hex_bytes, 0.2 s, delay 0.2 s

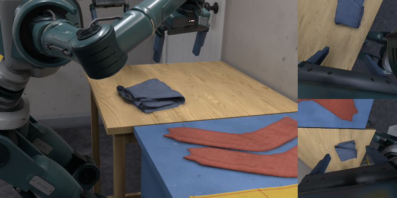R 77 216 949, -14 94 33, -87 4 -49, 110. L -125 215 1361, 18 94 -30, -90 3 -44, 110. Base. Camera 1212, 1 34 94, 100 -2 0

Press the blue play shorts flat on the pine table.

8068037FF8008008000068038017FC800800800012800800800
